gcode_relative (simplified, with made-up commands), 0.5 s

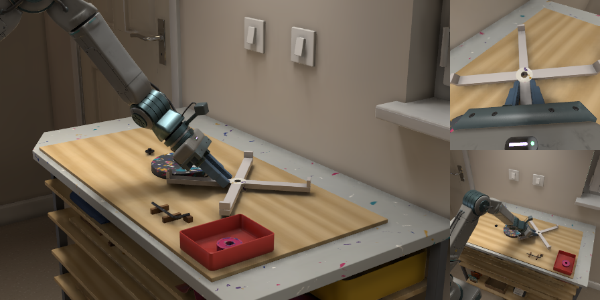R 682 -246 33, 53 -50 -68, -69 -72 -1, 21. Camera -107 -1462 599, 52 79 -33, 84 -55 -1

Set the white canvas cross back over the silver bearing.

G91 G1 X-8.8 Y47.1 Z57.2 A0.0 B-0.3 C0.0 S0.0
